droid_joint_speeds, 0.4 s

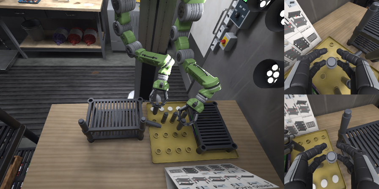R joints -49 -8 51 70 115 99 -73, 527 106 236, 71 -4 -71, -6 -100 0, 23, tips 18 -20 147, 18 20 147, -18 22 147, -18 -23 148. L joints 25 -16 64 57 68 -98 61, 596 265 217, 57 -42 -71, -59 -81 0, 24, tips 18 20 146, 18 -20 146, -18 -22 147, -18 22 147. Torso joints 832. Base. Camera 1022 53 947, -61 -5 -79, -17 98 7

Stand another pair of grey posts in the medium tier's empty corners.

[0.23, -0.23, 0.28, 0.36, -0.35, 0.59, -0.43, 0.81, 0.000, 0.000, 0.000, 0.000, 0.000, 0.000, 0.000, -0.003, -0.001, 0.000, 0.005, -0.002, -0.27, -0.33, 0.29, 0.40, -0.08, -0.16, 0.51, 0.81, 0.000, 0.000, 0.000, 0.000, 0.000, 0.000, 0.000, 0.006, -0.001, 0.000, -0.003, -0.001, -0.001, 0.000, 0.000, 0.000]
